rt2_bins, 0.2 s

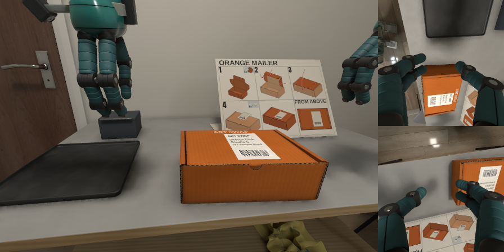R 516 -243 184, -5 17 -98, -21 96 17, 50, tips 0 -34 145, 12 33 147, -12 33 147. L 436 171 184, 20 5 -98, 95 21 21, 50, tips 0 34 146, 12 -33 147, -12 -33 147. Base. Head 10 19. Camera 194 16 226, 93 16 -32, 17 -99 0

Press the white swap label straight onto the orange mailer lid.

1 128 128 128 128 128 128 154 128 128 128 128 128 128 128 128 128 128 128 128 128 128 128 154 128 128 128 128 128 128 128 128 128 128 128 128 128 128
